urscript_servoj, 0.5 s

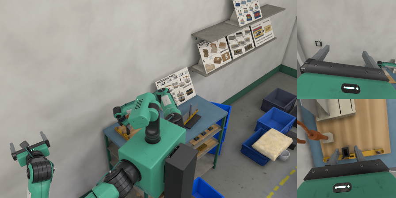R joints 76 49 -99 91 68 -89 -30, 585 -389 95, -8 -37 -93, -97 23 -1, 50. L joints 46 69 35 125 -89 86 19, 386 440 743, 94 -34 -7, -34 -94 -1, 110. Torso joints 728. Base. Camera -490 754 1519, 48 -64 -59, -81 -59 -1
servoj([1.3240, 0.8622, -1.7336, 1.5921, 1.1818, -1.5556, -0.5258]) # right
rq_move(140) # right
servoj([0.8039, 1.2042, 0.6066, 2.1797, -1.5488, 1.5059, 0.3360]) # left
rq_move(0) # left
set_torso([0.728])
set_base([0.000, 0.000, 0.0000])

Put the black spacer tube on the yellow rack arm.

servoj([1.3228, 0.8611, -1.7338, 1.5904, 1.1814, -1.5554, -0.5262]) # right
rq_move(235) # right
